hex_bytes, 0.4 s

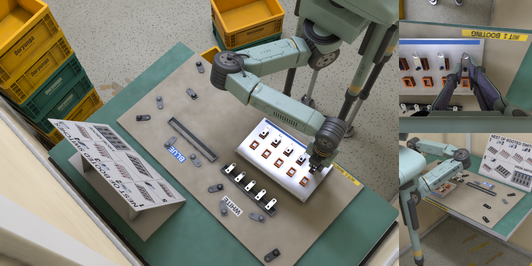R 276 1314 506, 0 100 0, 75 0 -66, 14. Base. Camera 1376, -7 90 44, 100 8 0

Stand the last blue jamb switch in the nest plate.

7FC800821800800800EF8800800800
